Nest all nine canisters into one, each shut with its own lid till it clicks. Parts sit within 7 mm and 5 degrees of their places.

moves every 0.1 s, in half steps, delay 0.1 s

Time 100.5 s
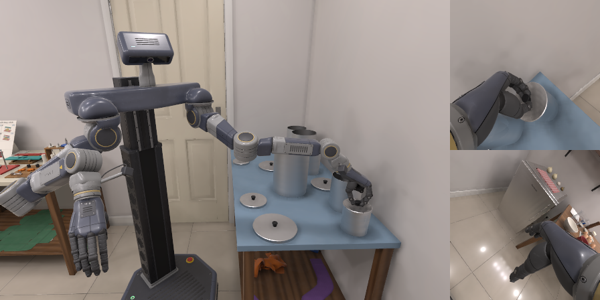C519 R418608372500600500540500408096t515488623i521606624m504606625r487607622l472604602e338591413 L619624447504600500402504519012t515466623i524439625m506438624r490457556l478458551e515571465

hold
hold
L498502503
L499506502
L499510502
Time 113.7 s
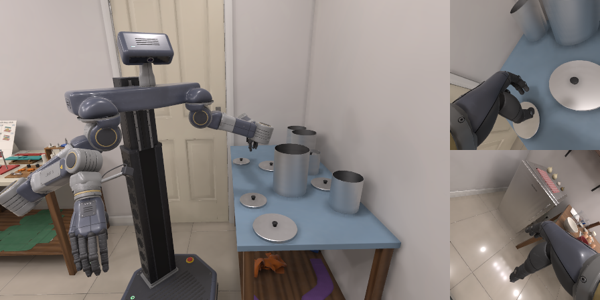C519 R418608372500600500540500408096t515488623i521606624m504606625r487607622l472604602e338591412 L537627619500600500449500414040t515481624i524426625m506426625r490459566l479461560e539576525

L424544532499490502500e483526544
L454552520e484530525
L480556509502498501500e486528507
L493550503
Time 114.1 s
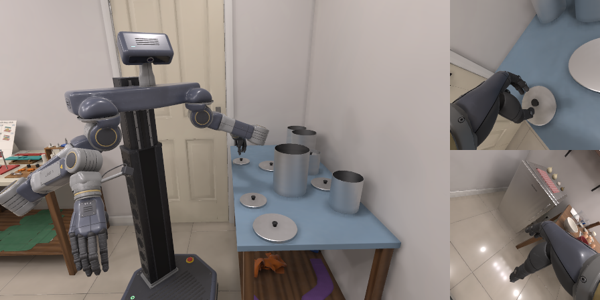C519 R418608372500600500540500408096t515488623i521606624m504606625r487607622l472604602e338591412 L522637626500600499455499411040t515481624i524426625m506426625r490459566l479461560e536581534

L499536502
L500524500
L498516499
L498508499
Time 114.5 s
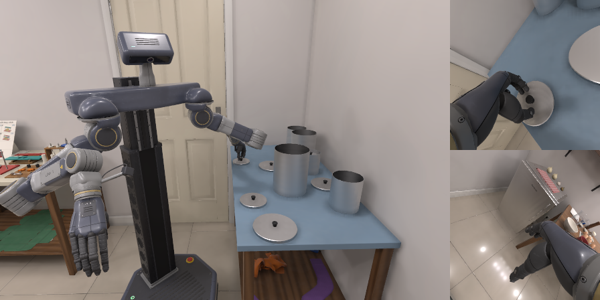C519 R418608372500600500540500408096t515488623i521606624m504606625r487607622l472604602e338591412 L521645627499600500455500411040t515481624i524426625m506426625r490459566l479461560e534586534

L499504502
hold
hold
hold
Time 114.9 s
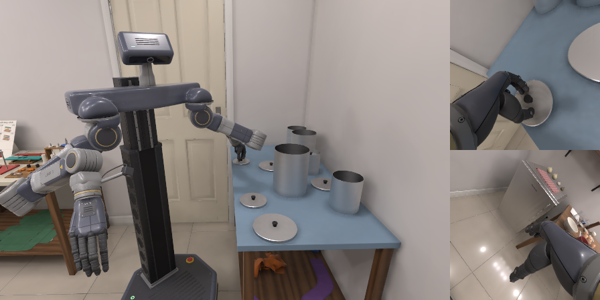C519 R418608372500600500540500408096t515488623i521606624m504606625r487607622l472604602e338591412 L521647627500600500455500411040t515481624i524426625m506426625r490459566l479461560e533586534

hold
hold
L500500500
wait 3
L500502500t500492500i500508500m500508500
L501506498t500489500i500511500m500512500
Lt500489500i500512500m500512500
Lt500490500m500505500
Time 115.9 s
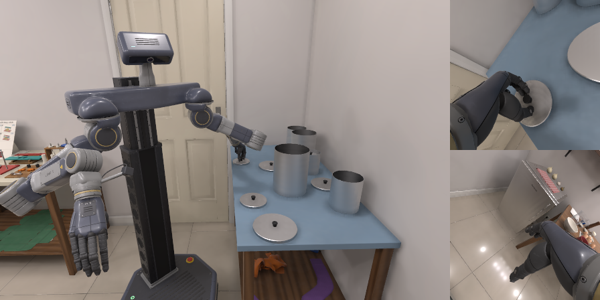C519 R418608372500600500540500408096t515488623i521606624m504606625r487607622l472604602e338591412 L521647626500600500455500411026t515474624i524433625m506433625r490459566l479461560e533587533

Lt500496500i500505500m500501500
L500500500t500495500i500501500
L499494502t500496499i499502499m500503499
L499484502t501489496i499506498m500507497r500500498l500500498
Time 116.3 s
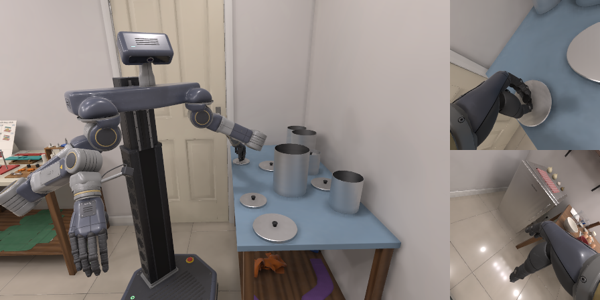C519 R418608372500600500540500408096t515488623i521606624m504606625r487607622l472604602e338591412 L521647626500600500455500411016t515469625i524439626m506437626r490459566l479461560e533587533

L497468501t502483494i498509497m499510496r500500497
L501454498t502482494i499510497l501500497e513472502
L520442491r500500497
L541438484498502499500r500500497l501500497
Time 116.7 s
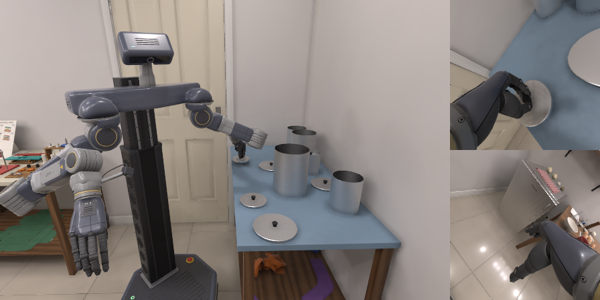C519 R418608372500600500540500408096t515488623i521606624m504606625r487607622l472604602e338591412 L522641626500600500455500411012t515467624i523440625m506440625r490459563l479461557e535584533

L566436476498504499500i498509497r500500497
L578436472500506500500r500500497l500500498
L583438468500506500500l500500498e518458450
L586440467500506500500r500499497l500500498e515456455
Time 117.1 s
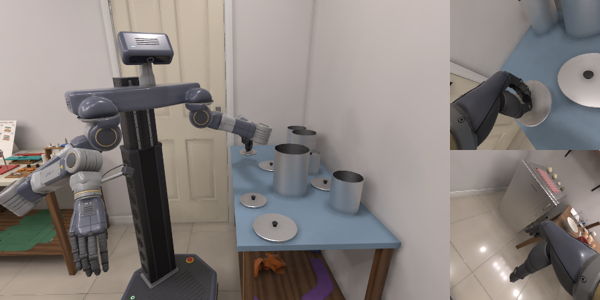C519 R418608372500600500540500408096t515488623i521606624m504606625r487607622l472604602e338591412 L535627621500600500453500412011t515467624i524440625m506440625r490459560l479461554e539576526

L587440469500506500500e511462462
L585442469500506500500e508466462
L585442469498506499500r499499499l500499499
L586440467498506499500
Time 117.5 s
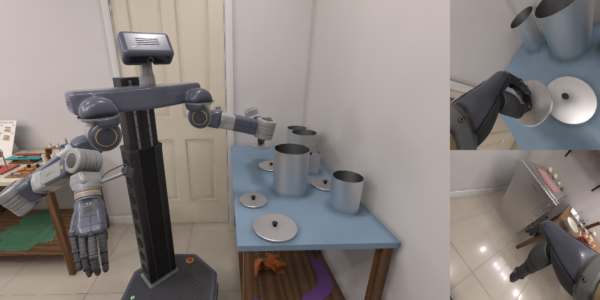C519 R418608372500600500540500408096t515488623i521606624m504606625r487607622l472604602e338591412 L554614614500600500449500414011t515467624i524440625m506440625r491459557l479461552e542567517

L586440467500506500500
L586440467500506500500e502472482
L586440467501506498500t501483494r500499499l500499499e503466488
L585442469501506498500e503468495
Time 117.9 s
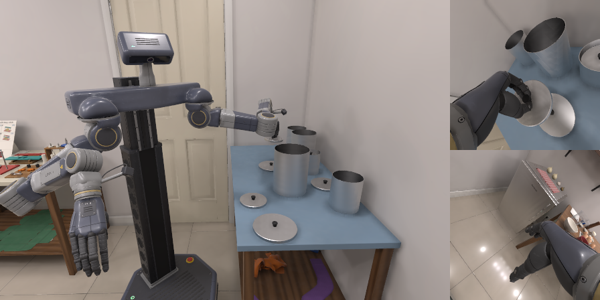C519 R418608372500600500540500408096t515488623i521606624m504606625r487607622l472604602e338590413 L574601606500600500445499416011t515467624i524440625m506440625r490458557l479460552e542561512

L586446467500506500500e501474498
L589452465498506499500
L594466466498506499500
L597482465501506498500
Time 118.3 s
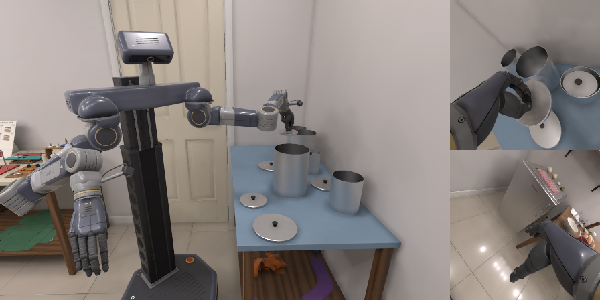C519 R418608372500600500540500408096t515488623i521606624m504606625r487607622l472604602e338590413 L593590599500600500441500419011t515467624i524440625m506440625r490457556l478459551e543555512

L598502463501506498500
L592520465498506499500
L566550476498504499500
L535574487e498528511
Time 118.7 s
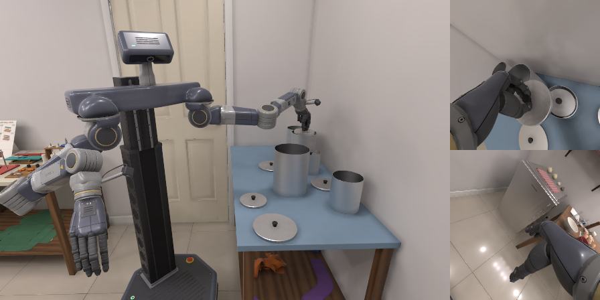C519 R418608372500600500540500408096t515488623i521606624m504606625r487607622l472604602e338590413 L615590591499600500438499422011t515467624i524440625m506440625r490457556l478459551e543554519

L513574494501502498500
L502560497
L498542499
L497528501
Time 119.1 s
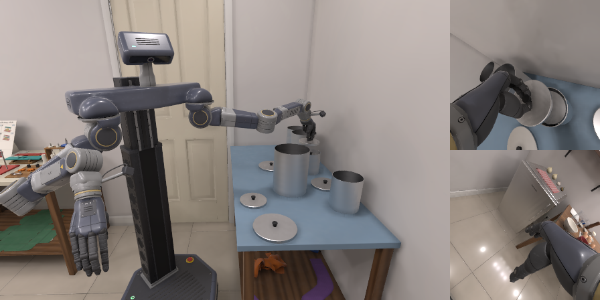C519 R418608372500600500540500408096t515488623i521606624m504606625r487607622l472604602e338591413 L620605589500600500437500422011t515467624i524440625m506440625r490457556l478459551e543561520

L496516502
L497508501
hold
hold
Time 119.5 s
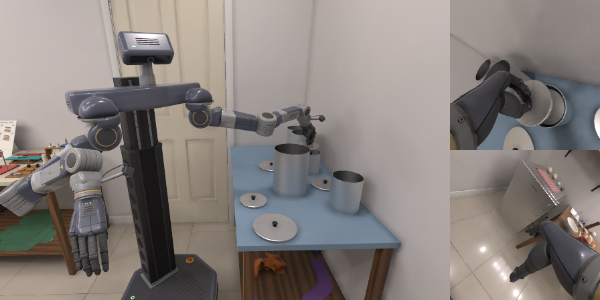C519 R418608372500600500540500408096t515488623i521606624m504606625r487607622l472604602e338591413 L620610589500600500437500422011t515467624i524440625m506440625r490457556l478459551e542563520

L497498501
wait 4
L496496499t500483494i498510496l500499500
hold
hold
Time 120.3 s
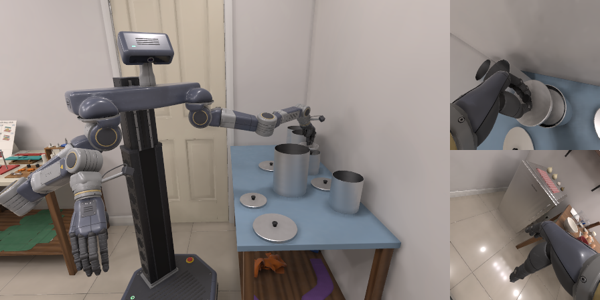C519 R418608372500600500540500408096t515488623i521606624m504606625r487607622l472604602e338591413 L620610589500600500437500422011t514467624i524440625m506440625r490457556l478458551e542564520

Lt502483494m500506498
hold
L498498499
L498504484504500493500
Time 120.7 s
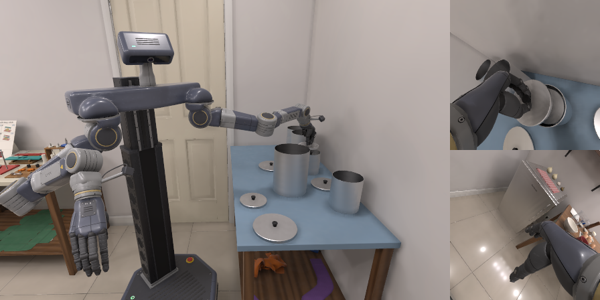C519 R418608372500600500540500408096t515488623i521606624m504606625r487607622l472604602e338591413 L620610589500600500437500422011t513467624i524441625m506440625r490457556l478458551e542563520

L499510468509500489500
L497512460512500489500
L497510465512500489500
L497512479507500493500
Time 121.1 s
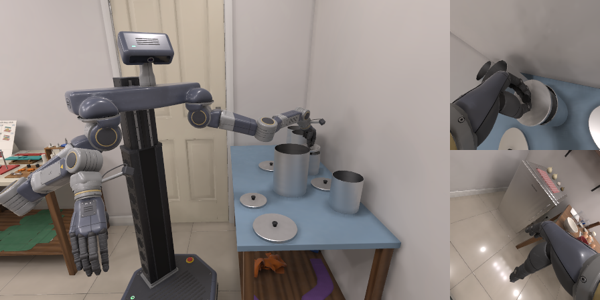C519 R418608372500600500540500408096t515488623i521606624m504606625r487607622l472604602e338591413 L620612584506600506437508423011t513467624i524441625m506440625r490457556l478458551e541568511

L496512495
L496510502
L499508502
L502504504
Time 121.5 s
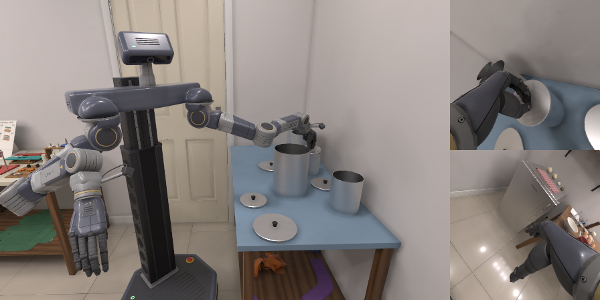C519 R418608372500600500540500408096t515488623i521606624m504606625r487607622l472604602e338591413 L620614581509599509437513423011t513467624i524441625m506440625r490457556l478458551e539572506

L505500508t504483494
L505498510
L505498510
L505500508495500504500
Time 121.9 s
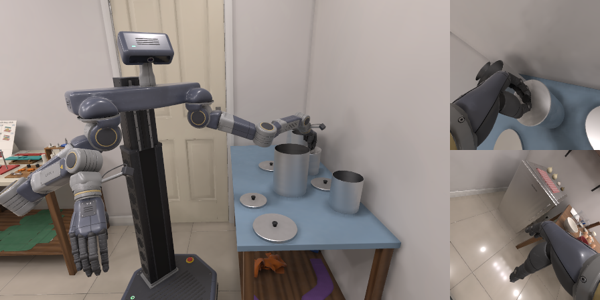C519 R418608372500600500540500408096t515488623i521606624m504606625r487607622l472604602e338591413 L621615582509599509437513423011t514467624i524441625m506441625r490457556l478458551e539572509

L503504507490500508500
L502506508487500508500
L501506506487500508500
L499504502491500506500
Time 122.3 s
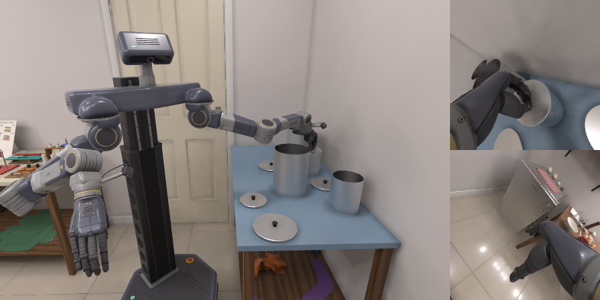C519 R418608372500600500540500408096t515488623i521606624m504606625r487607622l472604602e338591413 L622616583504600502437505422010t515466624i524441625m506441625r490457556l478458551e541569515

L497504498
L495500497
Le503492495
hold
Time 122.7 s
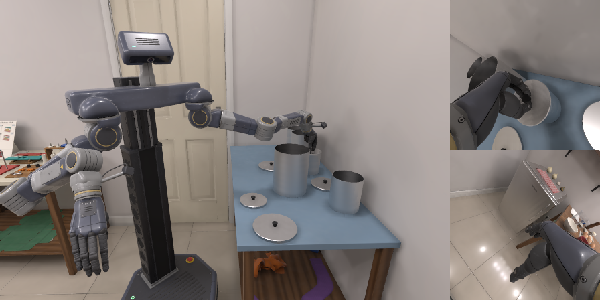C519 R418608372500600500540500408096t515488623i521606624m504606625r487607622l472604602e338591413 L622617583501600499437500422010t515466624i524440625m506441625r490457556l478458551e541568518

hold
L497500501
L497504501
L497508501499500502500
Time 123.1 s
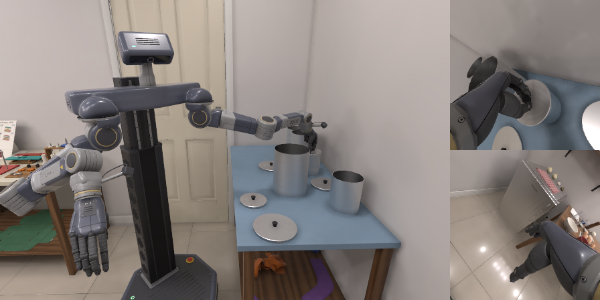C519 R418608372500600500540500408096t515488623i521606624m504606625r487607622l472604602e338591413 L622617583501600499437500422010t515466624i524440625m506441625r490457556l478458551e542567517

L497510501
L497514501
L497520501
L497524501
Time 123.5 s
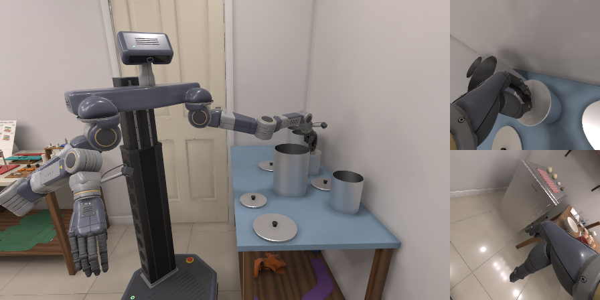C519 R418608372500600500540500408096t515488623i521606624m504606625r487607622l472604602e338590413 L622618583501600499437500422010t515466624i524440625m506441625r490457556l478458551e542567518

L498528499
L498534499
L497538501499500502500i499509498m500507497
L497542501
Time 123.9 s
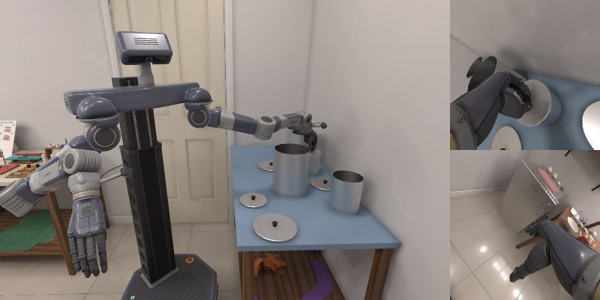C519 R418609372500600500540500408096t515488623i521606624m504606625r487607622l472604602e338591413 L622618583502600499437500422010t515466624i524440625m506441625r490457556l478458551e541568519

L498546499
L504506505500500500500
hold
hold
